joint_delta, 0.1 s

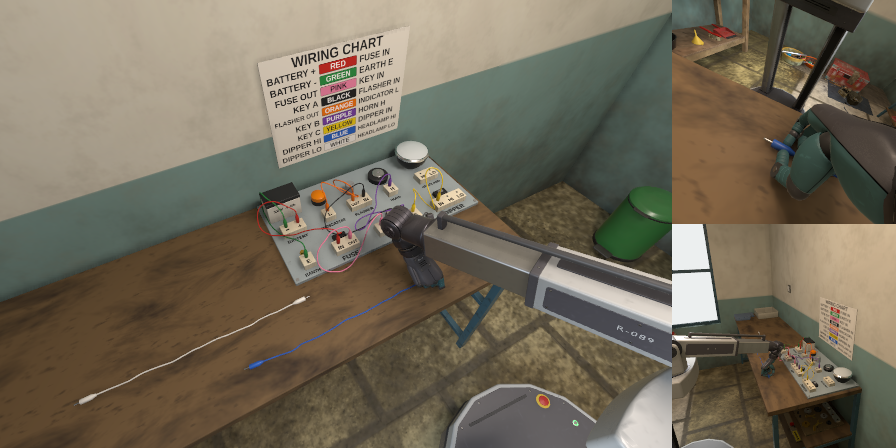R joints -25 74 208 -4 -110 -153, 561 189 -6, 11 -32 -94, -99 -8 -8, 0, tips 19 37 103, 19 58 102, 7 32 74, -8 28 67, -16 30 58. Torso joints 681. Base. Camera 187 615 841, 61 -23 -76, -38 -92 -3

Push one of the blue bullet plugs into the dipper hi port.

R500499500500501501500t499507496i501492497m500500498r500500498l500501500
